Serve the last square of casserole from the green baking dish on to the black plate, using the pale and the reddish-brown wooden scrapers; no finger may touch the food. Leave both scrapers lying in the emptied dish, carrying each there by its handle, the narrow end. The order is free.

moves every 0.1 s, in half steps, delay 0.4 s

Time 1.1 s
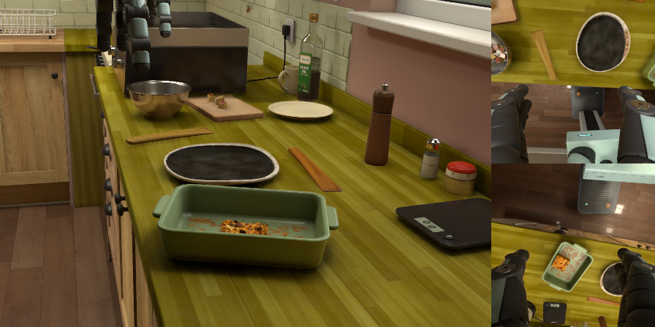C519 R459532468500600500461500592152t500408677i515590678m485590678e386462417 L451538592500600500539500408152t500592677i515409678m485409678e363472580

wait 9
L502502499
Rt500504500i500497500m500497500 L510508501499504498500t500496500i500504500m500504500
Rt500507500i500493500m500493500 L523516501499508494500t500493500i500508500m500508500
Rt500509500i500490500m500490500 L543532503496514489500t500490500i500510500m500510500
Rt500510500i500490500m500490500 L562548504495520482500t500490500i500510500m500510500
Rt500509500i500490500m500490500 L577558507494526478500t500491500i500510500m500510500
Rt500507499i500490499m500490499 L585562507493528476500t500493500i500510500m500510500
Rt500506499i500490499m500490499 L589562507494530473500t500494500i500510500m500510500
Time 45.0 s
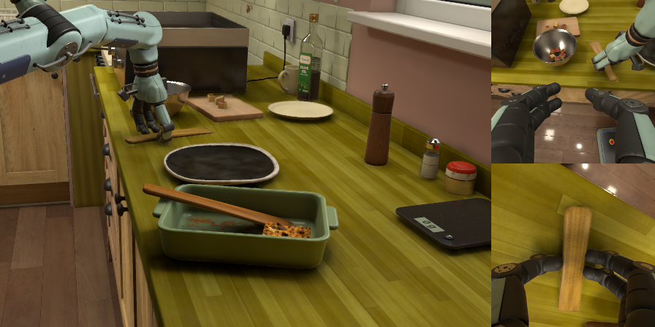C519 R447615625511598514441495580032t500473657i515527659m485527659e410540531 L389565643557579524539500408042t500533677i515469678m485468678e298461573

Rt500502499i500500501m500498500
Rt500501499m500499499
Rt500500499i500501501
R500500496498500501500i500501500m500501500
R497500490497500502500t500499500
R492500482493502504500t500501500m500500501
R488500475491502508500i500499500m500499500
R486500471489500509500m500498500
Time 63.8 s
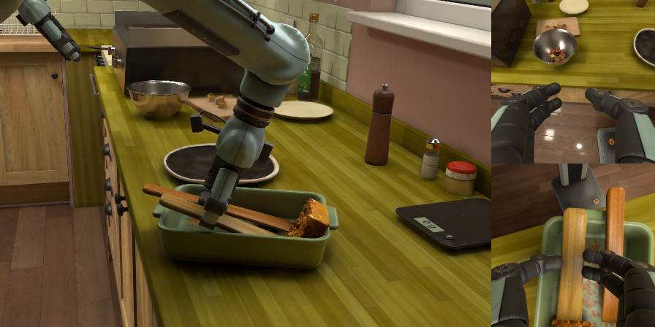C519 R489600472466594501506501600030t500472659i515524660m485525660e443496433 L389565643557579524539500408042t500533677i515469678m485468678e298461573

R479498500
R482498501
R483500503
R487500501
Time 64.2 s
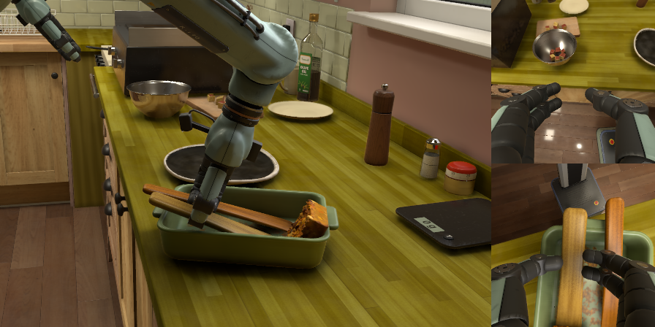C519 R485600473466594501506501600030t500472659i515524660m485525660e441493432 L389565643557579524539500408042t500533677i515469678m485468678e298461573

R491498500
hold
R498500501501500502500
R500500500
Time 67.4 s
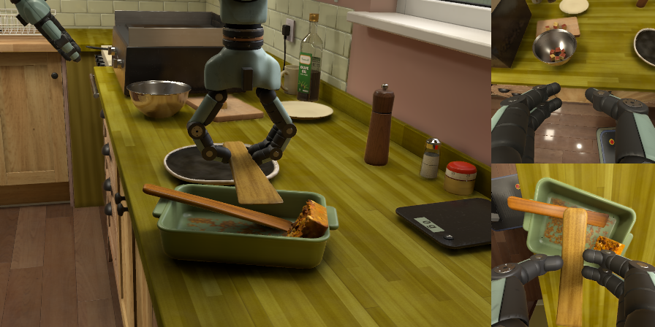C519 R504575471505600501599495511030t500473659i515524660m485525660e425477434 L389565643557579524539500408042t500533677i515469678m485468678e298461573

R564478499518550467500
R561478498518548467500
R556474498521546468500
R554472497524544470500
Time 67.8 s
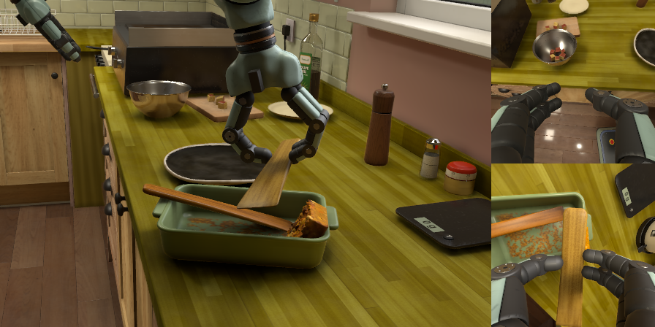C519 R520573470530595499590471468030t500473659i515524660m485525660e424476436 L389565643557579524539500408042t500533677i515469678m485468678e298461573

R551470497524540470500
R546468497525538472500
R543466499527536471500
R540466498528534473500
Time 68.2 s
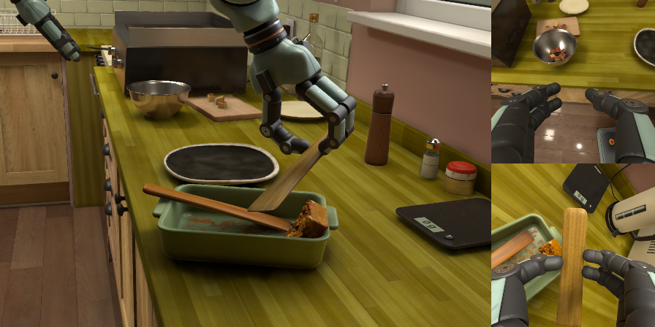C519 R533568469550586498565461434030t500473659i515524660m485525660e422475439 L389565643557579524539500408042t500533677i515469678m485468678e298461573

R536466498527530475500
R533466497527528475500
R531466498527526475500e488496548
R528470500526524476500e489500557
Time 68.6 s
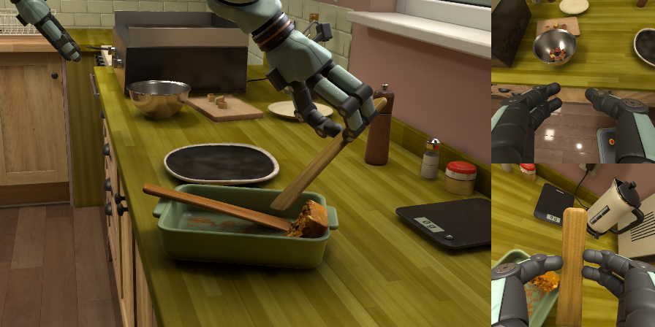C519 R544561469566575498535466413030t500473659i515524660m485525660e421473444 L389565643557579524539500408042t500533677i515469678m485468678e298461573

R522476499523520480500e487502570
R516482500520516482500e486508586
R513482499518514483500e485516600
R509494500516512484500e486528618
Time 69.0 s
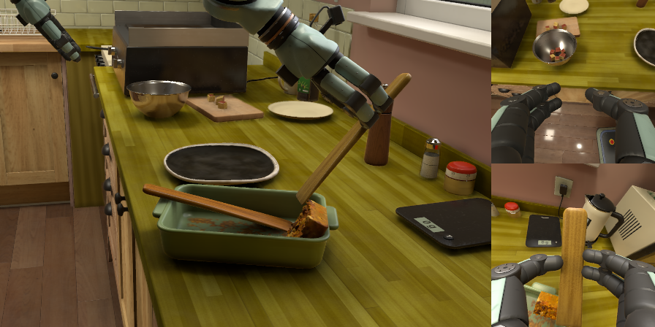C519 R551553468578563497512481402030t500473659i515524660m485525660e419472452 L389565643557579524539500408042t500533677i515469678m485468678e298461573

R503502501512510484500e488542624
R496512500507508484500e488550617
R490518499503504485500e492550599
R487522498500502488500e496544574
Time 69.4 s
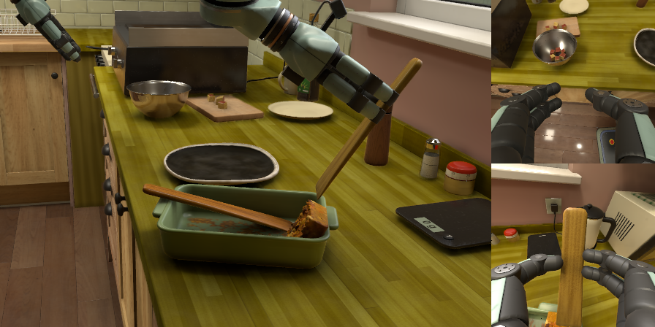C519 R555549468585553497499496400030t500473659i515524660m485525660e416474467 L389565643557579524539500408042t500533677i515469678m485468678e298461573

R489520497498502492500e499530547
R495514498
R496506498499500498500
R499504498
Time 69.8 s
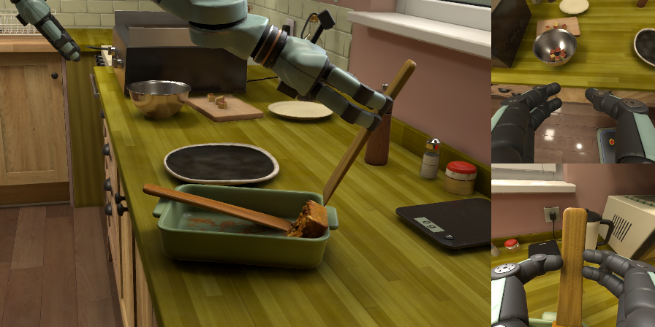C519 R554552468590544496495501400030t500473659i515524660m485525660e414483490 L389565643557579524539500408042t500533677i515469678m485468678e298461573

hold
hold
R501502502
R501504502e502500496
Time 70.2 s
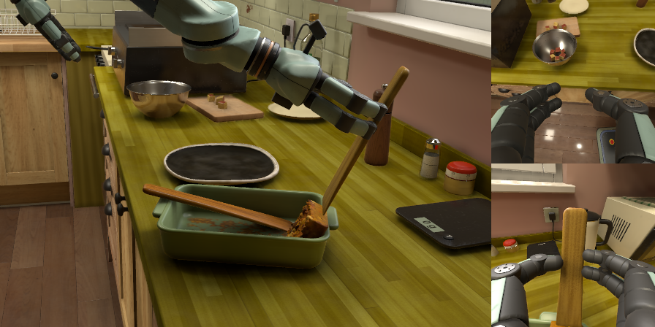C519 R552555468591541495495500400030t500473659i515524660m485525660e413487497 L389565643557579524539500408042t500533677i515469678m485468678e298461573

R504508502e504502495
R505510504e507502496
R505510504e508502498
R502510503e505502497
R501508502e504502495
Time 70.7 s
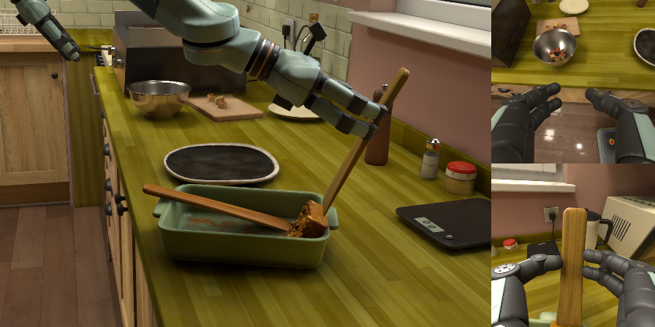C519 R553555469591541495495500400030t500473659i515524660m485525660e414487497 L389565643557579524539500408042t500533677i515469678m485468678e298461573

R500506500e503498494
R499506498e504498495
R499508498e504498495
R500506500e503498494
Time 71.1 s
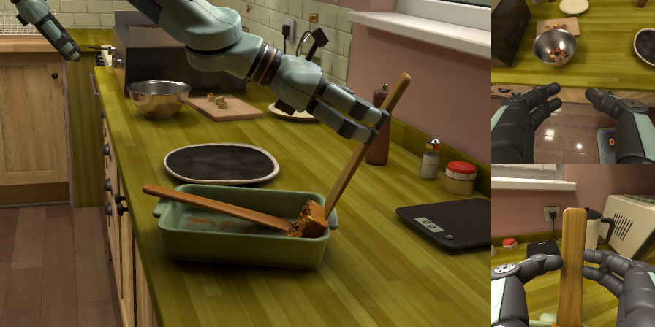C519 R554557469591541495495500400030t500473659i515524660m485525660e415488496 L389565643557579524539500408042t500533677i515469678m485468678e298461573

R500506500e502498495
Re502500496
R500504500
hold
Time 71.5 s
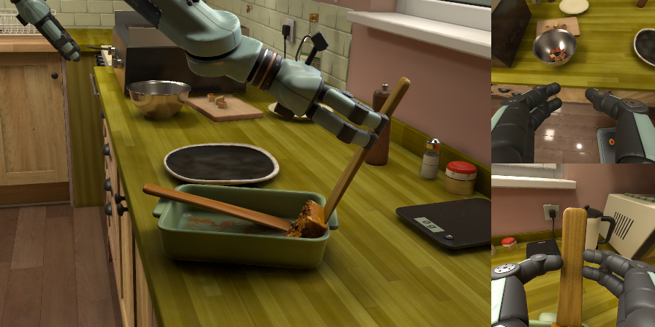C519 R554559469591541495495500400030t500473659i515524660m485525660e416487495 L389565643557579524539500408042t500533677i515469678m485468678e298461573

hold
hold
R500496500
R498492501
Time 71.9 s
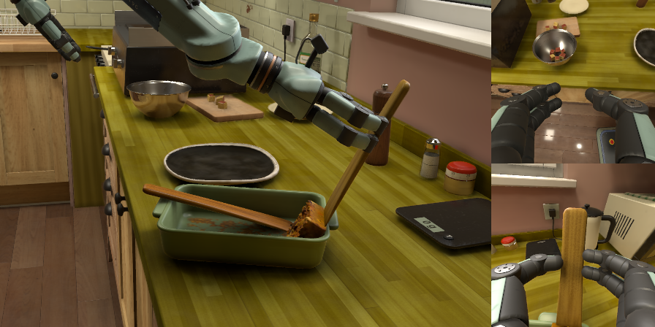C519 R554560469591541495495500400030t500473659i515524660m485525660e416487494 L389565643557579524539500408042t500533677i515469678m485468678e298461573

R494490501
R491492500
R493496499
R497500499
R500502500
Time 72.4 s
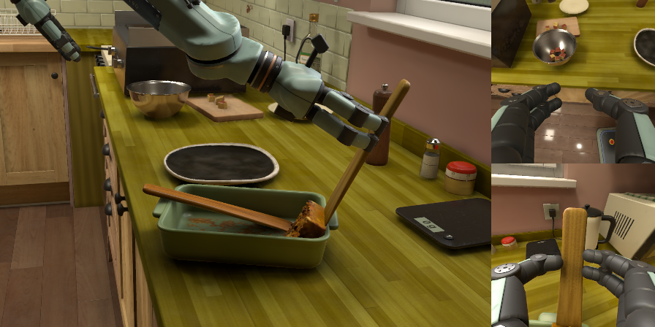C519 R554559469591541495495500400030t500473659i515524660m485525660e416487494 L389565643557579524539500408042t500533677i515469678m485468678e298461573

hold
hold
hold
R499500498
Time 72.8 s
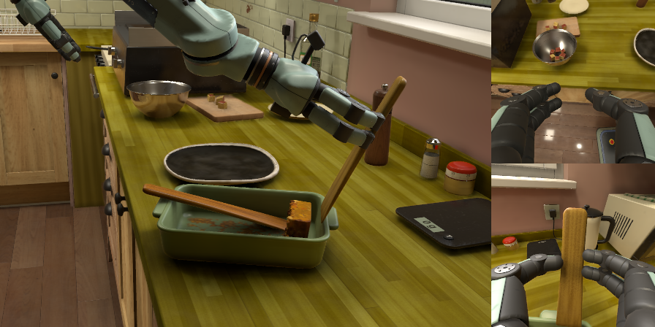C519 R552558469591541495495500400030t500473659i515524660m485525660e415486494 L389565643557579524539500408042t500533677i515469678m485468678e298461573

R497502499
R495506498501500497500
R491514500500500496500
R487520501499500494500e498518524
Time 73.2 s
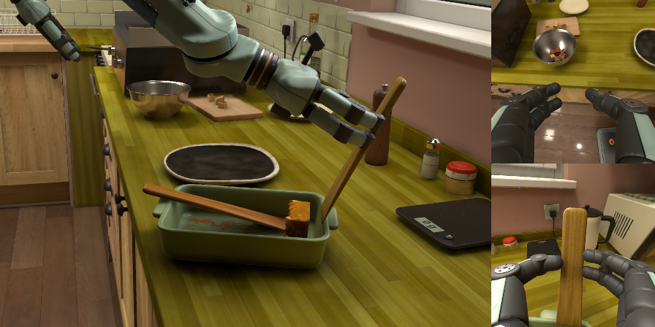C519 R552559469591541495495500400030t500473659i515524660m485525660e415486494 L389565643557579524539500408042t500533677i515469678m485468678e298461573

R483524503499500494500e498516522
R482526501501500493500
R484526500
R488526500500500496500
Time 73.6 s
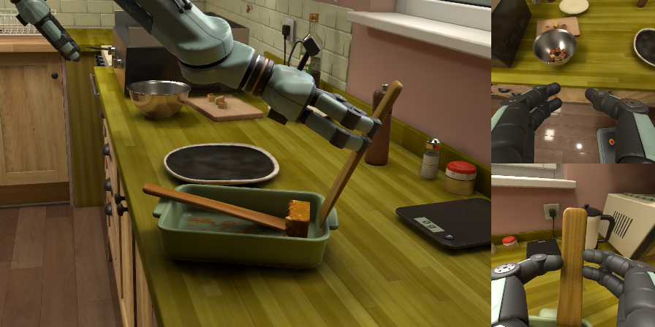C519 R551561469592539495495500400030t500473659i515524660m485525660e415488496 L389565643557579524539500408042t500533677i515469678m485468678e298461573

R491528500
R493526499
R493524499
R496522500499500503500
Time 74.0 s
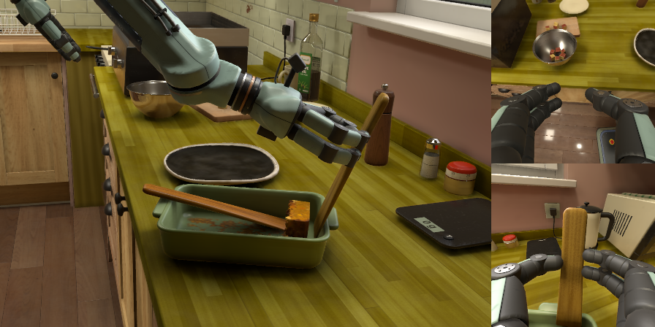C519 R547566470594535495495501400030t500473659i515524660m485525660e415491501 L389565643557579524539500408042t500533677i515469678m485468678e298461573

R498520501499500507500
R498518501502500512500e504490486
R497518499502500520500e505474468
R497520499500500525500e508458445
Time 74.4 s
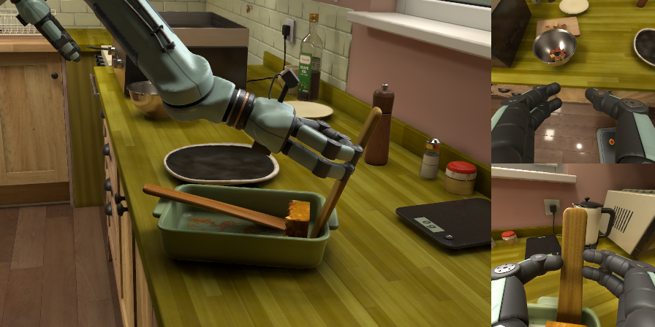C519 R546572469594534495495501400030t500473659i515524660m485525660e416495504 L389565643557579524539500408042t500533677i515469678m485468678e298461573

R495522498502500529500
R488522500503500530500
R479518500502500529500
R473514501501500522500
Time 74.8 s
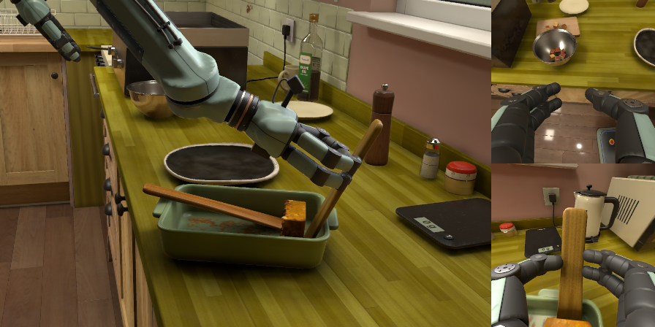C519 R545576470590544495495500400030t500473659i515524660m485525660e417493501 L389565643557579524539500408042t500533677i515469678m485468678e298461573

R469510502502500515500
R465508504501500511500
R463506503502500508500
R463506503502500508500
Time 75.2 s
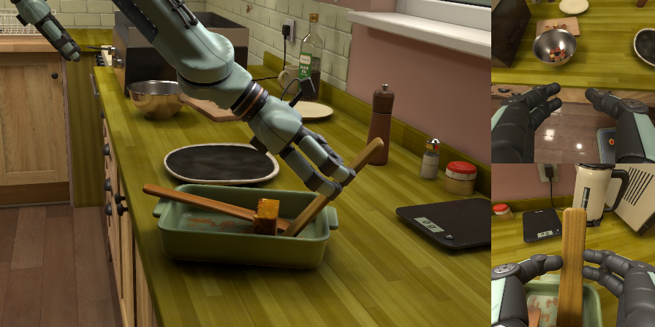C519 R542581470579562496494501400030t500473659i515524660m485525660e419483486 L389565643557579524539500408042t500533677i515469678m485468678e298461573

R464504502501500506500
R464504502500500504500
R464502502500500504500
R464504502500500504500
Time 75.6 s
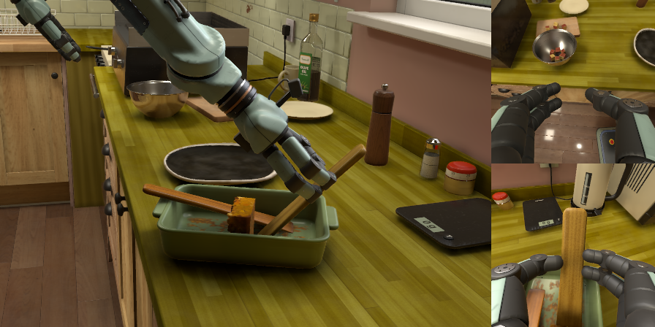C519 R535582470574567496494501400030t500473659i515524660m485525660e416479480 L389565643557579524539500408042t500533677i515469678m485468678e298461573

R466504501
R469502502499500503500
R470502503
R473500501
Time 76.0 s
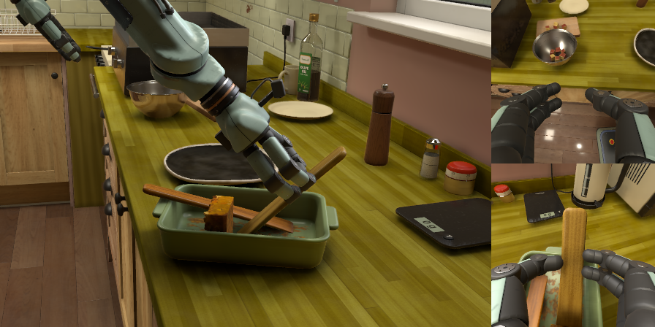C519 R527583471572570497494501400030t500473659i515524660m485525660e412476479 L389565643557579524539500408042t500533677i515469678m485468678e298461573

R478500501
R482500501
R488500500t500515492m500487494
R492500502
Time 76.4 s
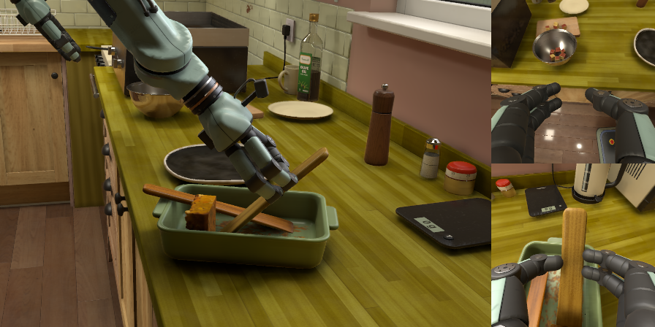C519 R520584471571571497494501400030t500473659i515524660m485525660e408473480 L389565643557579524539500408042t500533677i515469678m485468678e298461573

hold
hold
hold
R497502499
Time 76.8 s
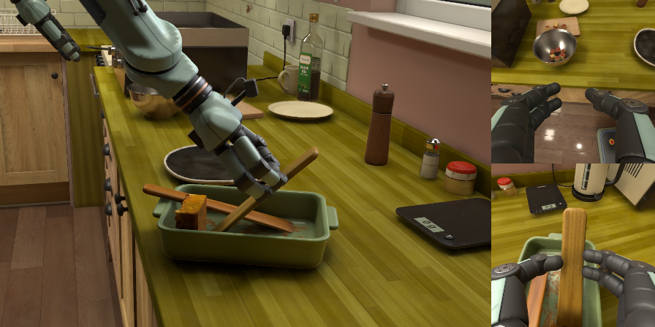C519 R517584471571571497494501400030t500473659i515524660m485525660e405473481 L389565643557579524539500408042t500533677i515469678m485468678e298461573

R493502499
R489502501
R489502501
R489502501
R489500501
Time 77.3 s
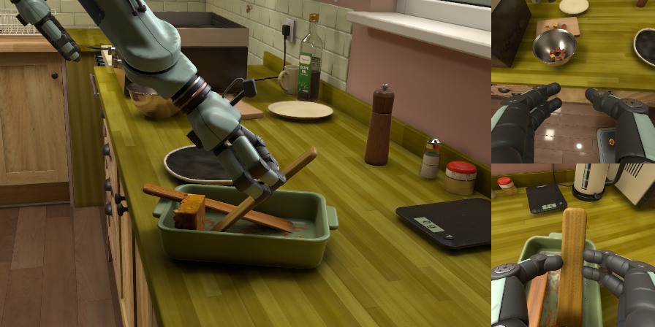C519 R516584472571571497494501400030t500473659i515524660m485525660e404473482 L389565643557579524539500408042t500533677i515469678m485468678e298461573

R490500503
R492502502
R494502501
R494500501
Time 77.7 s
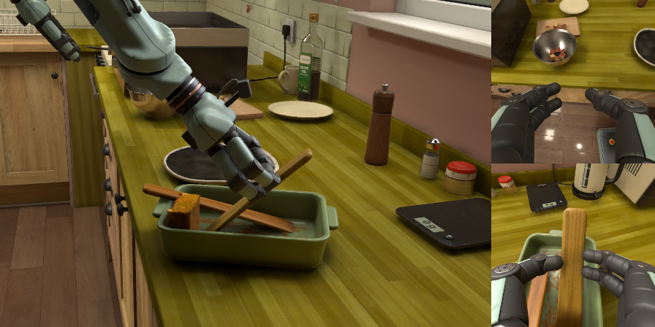C519 R514585472570571497494501400030t500472659i515524660m485525660e403472483 L389565643557579524539500408042t500533677i515469678m485468678e298461573

hold
hold
R497502499
hold
